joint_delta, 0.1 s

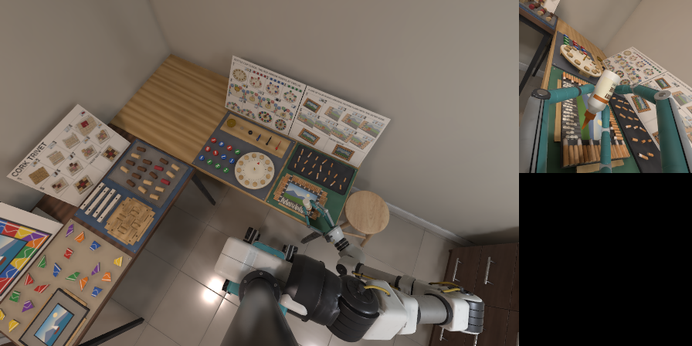R joints 44 66 -121 117 67 46 48, 357 -96 94, 54 84 -10, 84 -52 17, 37, tips 0 -28 199, 20 12 199, -20 12 199. Torso joints 486. Camera 26 12 1179, 33 15 -93, 39 -92 -1

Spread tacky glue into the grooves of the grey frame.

R511534510543507471439485t500506499i499496499m500497499
